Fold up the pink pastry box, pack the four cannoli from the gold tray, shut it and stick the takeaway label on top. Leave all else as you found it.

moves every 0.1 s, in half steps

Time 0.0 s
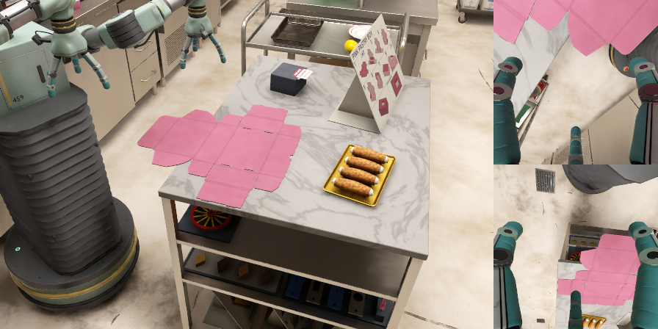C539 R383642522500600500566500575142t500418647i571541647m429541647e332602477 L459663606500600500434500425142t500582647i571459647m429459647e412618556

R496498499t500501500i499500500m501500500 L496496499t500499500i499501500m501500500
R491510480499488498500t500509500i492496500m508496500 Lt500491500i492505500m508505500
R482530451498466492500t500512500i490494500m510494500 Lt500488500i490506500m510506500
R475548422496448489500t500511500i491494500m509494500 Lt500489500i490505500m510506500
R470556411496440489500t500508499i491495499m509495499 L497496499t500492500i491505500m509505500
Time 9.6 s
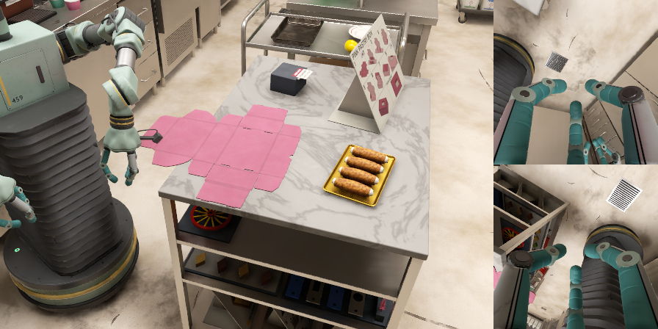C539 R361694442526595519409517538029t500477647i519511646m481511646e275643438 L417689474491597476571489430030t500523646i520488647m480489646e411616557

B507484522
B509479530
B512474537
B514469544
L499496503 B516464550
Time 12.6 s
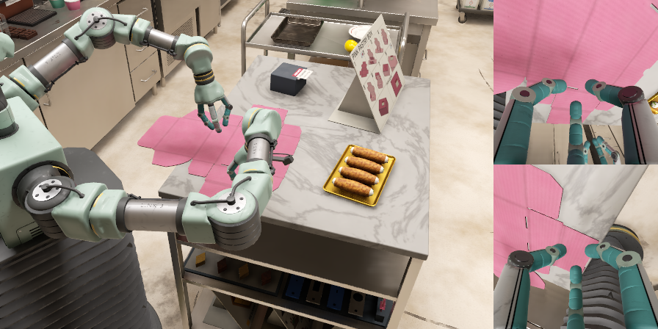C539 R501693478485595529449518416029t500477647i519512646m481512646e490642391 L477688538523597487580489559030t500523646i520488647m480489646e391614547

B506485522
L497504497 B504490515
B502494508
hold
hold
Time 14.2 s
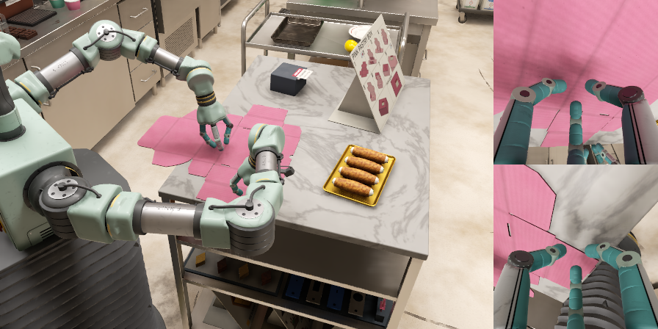C539 R501707479482595527455516412029t500477647i519512646m481512646e497649393 L478708537523597488577489563030t500523646i520488647m480489646e395624548

R477518505498494501500 L494528500
R465508509497488503500 L496516499501500502500i502499501
R456502506496486506500
R453502498496484506500 Li505498503
R456500487496484506500 L497512497496500501500i506498504
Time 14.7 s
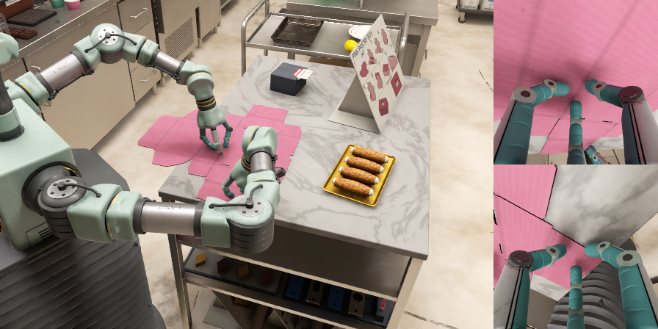C539 R494709479478595523462513409030t500477647i521510646m481512646e498650395 L478710538522597489577490563026t500523647i515491643m480489646e396625548

R452502480496482508500 Li508496505
R433500475495476510500 Li510495506
R412500475494468514500i498503501 L494508500498500501500i512493506
R395500481495464516500i498504501 Li513492506
R389502487495464518500i497504501 L496510499i514492506
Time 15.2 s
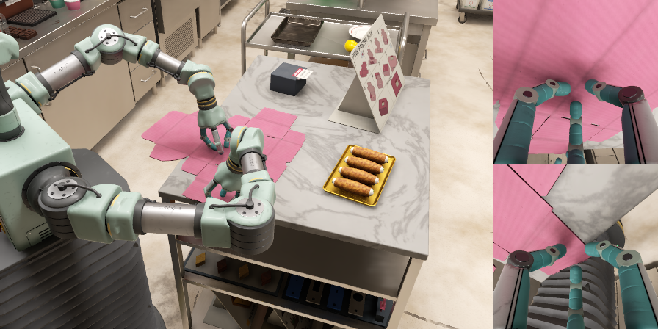C539 R479709474467593514480508402030t500477647i521511647m481512646e498650396 L478710537522597487577491563026t500523647i515492644m480489646e396626548

R385502495498470520500 L495512497497502503500i515491506
R383502502498476520500 Li515491506
R382502511501486516500 Li516490506
R383502521502494514500e502524539 L493514498i516490506
R384502531504500513500i499498500 L493514498496500501500
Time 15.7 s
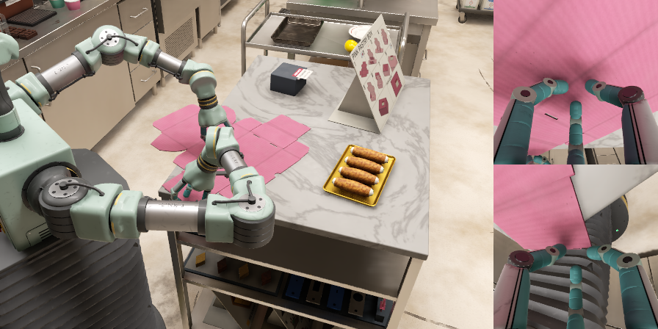C539 R454709475454588507496506400030t500477647i518515647m481512646e498654403 L478710537521597486578492563028t500523647i518491645m480489646e397626547

R388500538502502514500i501497500 Li516490506
R391498545502500514500 L494516500i516489506
R395498552504500513500 L493516498497500503500
R400498561504500513500 Li517489507
R406500568504502513500 Li518489507
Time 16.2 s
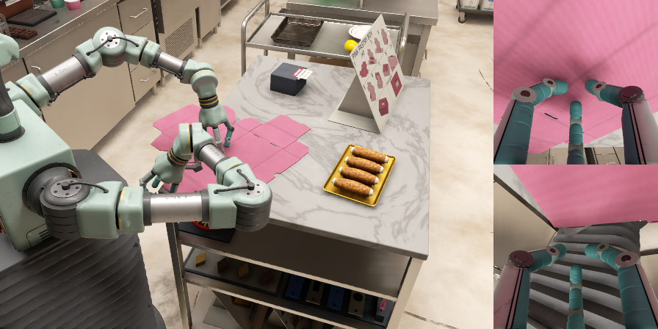C539 R430709485445583510495508400029t500477647i519512647m481512646e497660420 L478710538519597485578494563028t500523647i518490645m480489646e397628547

R411500577506504511500i501500500 Li519488507
R415502582509508510500 L491518499496500501500
R423500588511514507500 Li519488506
R431500587513518506500 L491518497497500503500i520488506
R448500575512516505500 L491518497i520488506
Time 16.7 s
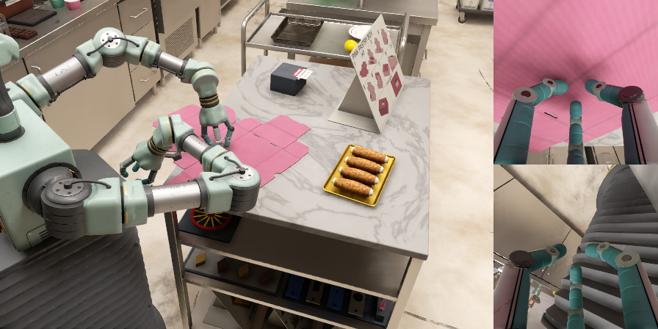C539 R413709504441578519487513402030t500477647i520512647m481512646e491666441 L478709538519597484578495563029t500523647i518490646m480489646e397628547

R462500558509512503500 L491518497497500503500i521487506
R475500546508510504500
R477500539505508503500 Li522487506
R485500526 Li522486506
R488498510502502499500 Li523486506
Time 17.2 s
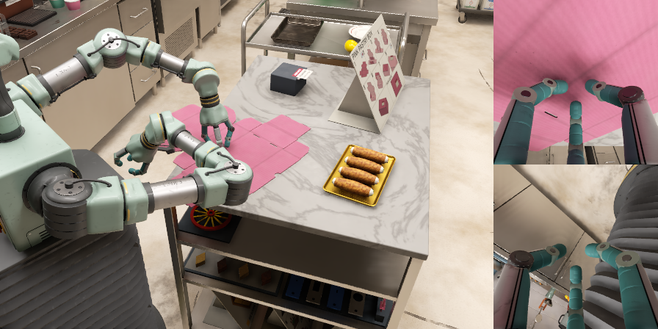C539 R407708514440576527480518404030t500477647i520512647m481512646e487669448 L478709538518597483578497563029t500523647i518490646m480489646e398628547

R491484492
R489472480500498500500
R492474482 Li524485506
R494486489
Li524485506
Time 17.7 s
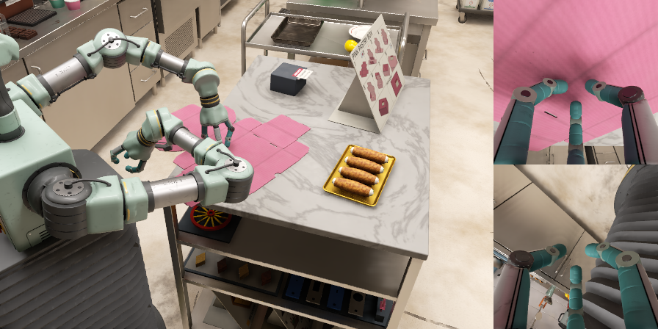C539 R406704512440576527480518404030t500477647i520512647m481512646e488667448 L478709538518597483578497563029t500523647i518490646m480489646e398628547

Li525484506
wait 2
Li526484506
R496504501
R494506502 Li526483506
Li527483506
hold
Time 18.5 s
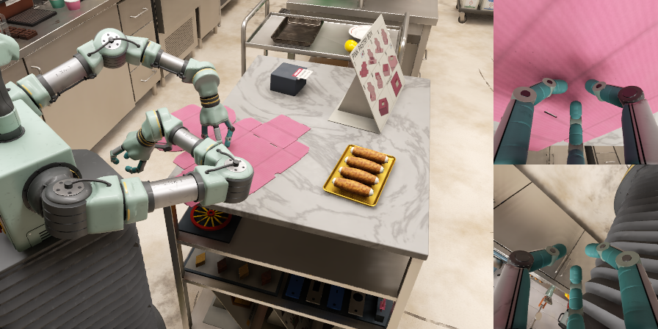C539 R406705512440576527480518404030t500477647i520512647m481512646e488667448 L479709538518597483578496563029t500523647i519489646m480489646e398628547

hold
R536488468494494496500
R574478436489488493500 Li528482505
R609470413486484490500
R614474409484482490500
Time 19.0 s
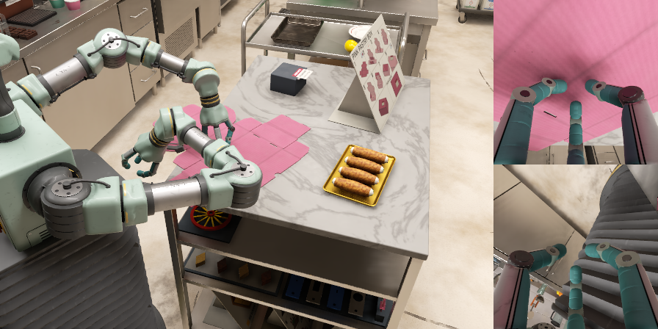C539 R419701501442579518487514402030t500477647i520512647m481512646e493662438 L479709537518597483578496563030t500523647i520489646m480489646e398628547

R617482412486486488500 L489520497
R621488419488490487500
R628496428491494486500 Li527482505
R632498435493498485500e514466393
R635500442495500485500e507466403 Le524532488
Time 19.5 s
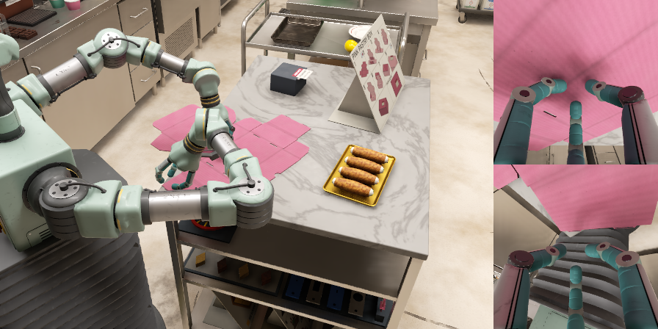C539 R448700484449586510494507400030t500477647i520512647m481512646e498653414 L479709537518597483578496563030t500523647i520489646m480489646e398628547

R633504449495500485500
R610524463495500485500
R581542478493498485500
R542550493
R511546503
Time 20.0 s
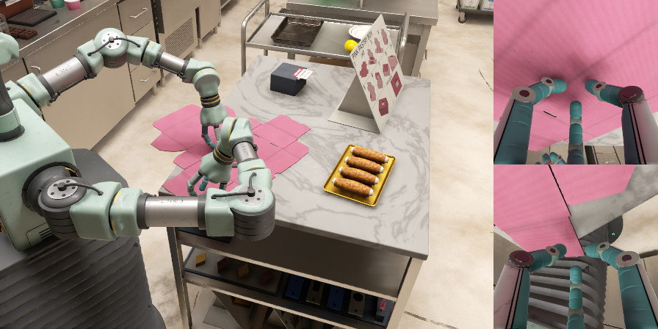C539 R468706477457590506495504400030t500477647i520512647m481512646e498649404 L479709537518597483578496563030t500523647i520489646m480489646e398628547

R487528512499498498500
R474514519501498502500
R466502519
R462500512501500504500
R470500505
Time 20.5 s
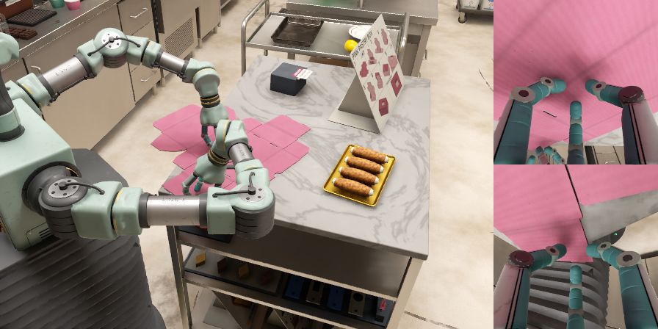C539 R463709480456590506496505400031t500477647i522513647m481512646e498652407 L479709537518597483578497563032t500523647i522486647m480489646e398628547

hold
Ri497498499
Li522488504
Ri496498499 Li521489504
R496502499 Li521490504
R502502493500500500500i496498499 Li520491505
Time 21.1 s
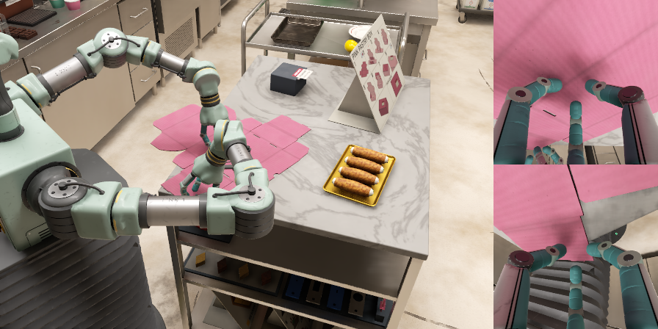C539 R462709480456590506496505400031t500477647i522512647m481512646e498652407 L478709537517597484578497563034t500523647i524484647m480489646e398628547

R508504485499500498500i495497499 L491520499i519492505
R508504487 L491502499i519493505
Ri499500500 L488484495497500499500i519493505
R499500498i502501500 L464474480494498494500i518494504
L437474461491496486500i513496502
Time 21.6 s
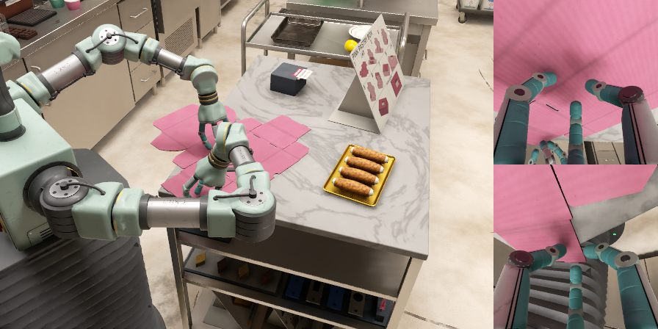C539 R464709478456590506496505400029t500477647i519511646m481512646e498652405 L476706536518597482577498564043t500523647i537480652m480489646e396626548

L412474442489492478500i503499500
L400476429485490473500i487506497e421454542
L398478423482488470500i483508495
L403486426479488467500i484507495
L413490431478488465500i491504497
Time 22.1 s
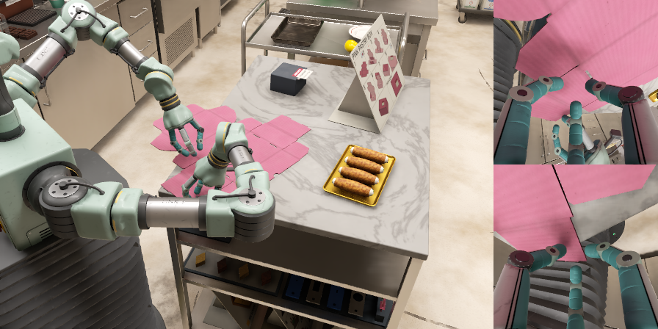C539 R464709477456590506495505400030t500477647i520511646m481512646e498652404 L456701521541587473570489570032t500523647i523487647m480489646e375612557

L435496449483490472500
L460498467486494481500
L478504476490498488500e512506498
L481510479491498490500e498548532
L482508485493496490500e488566548
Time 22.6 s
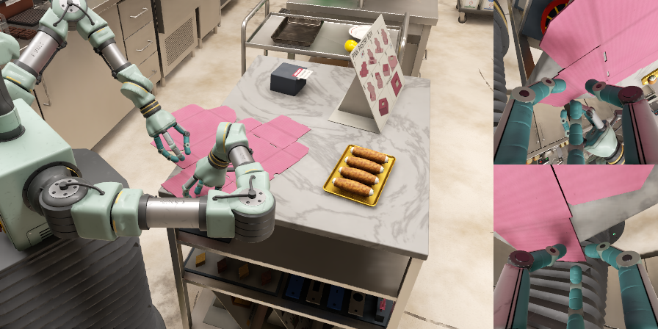C539 R464709477456590506496505400030t500477647i520511646m481512646e498652404 L449701514551579467567488574030t500523647i520488647m480489646e370604556

L486506488492494488500e480582557
L486504490491494486500e485576545
L488506489493496485500
L497526490496496489500
L504550492
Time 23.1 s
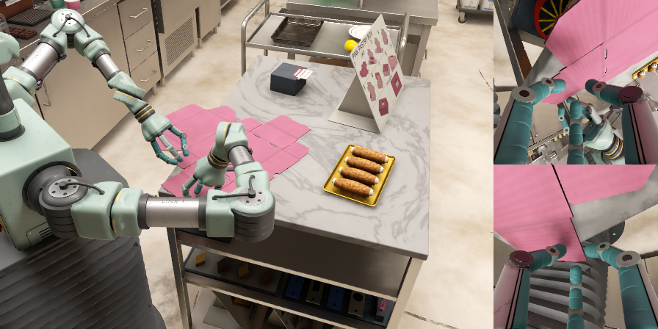C539 R464709477457590506496505400030t500477647i520511646m481512646e498652404 L448703513560572465562485577030t500523647i520488647m480489646e360623569

R493500504 L510548493
R490500507 L513528494
R483500507 L507508496
R476500503501500502500 L496502501
R468500504501500504500 L486502509
